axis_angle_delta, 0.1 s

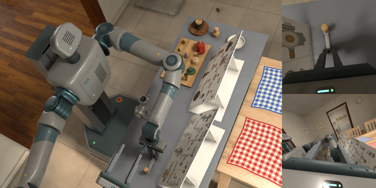R 543 -296 1189, -1 100 0, 84 1 -55, 70. L 535 -197 799, 0 -21 -98, -100 -3 0, 25. Base. Camera 925 -473 2275, -37 34 -86, 87 46 -19

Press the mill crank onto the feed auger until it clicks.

right position: 0.0 0.0 0.0
left position: 0.0 0.4 2.1; rotation: -0.40 -0.14 0.91 0.6; gripper: 0.0
base: 0.0 0.0 0.0
